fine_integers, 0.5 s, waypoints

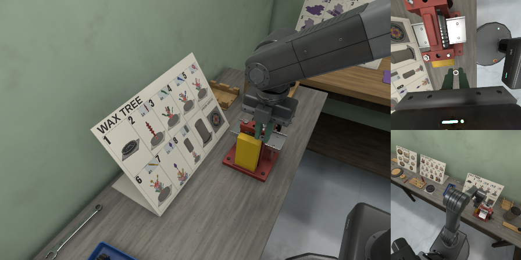R 432 -88 184, 0 1 -100, -100 4 0, 12. Camera 326 355 626, 42 -59 -69, -84 -54 -5
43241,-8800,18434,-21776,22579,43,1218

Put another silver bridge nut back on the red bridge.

44398,-13145,19661,-26142,17472,44,703
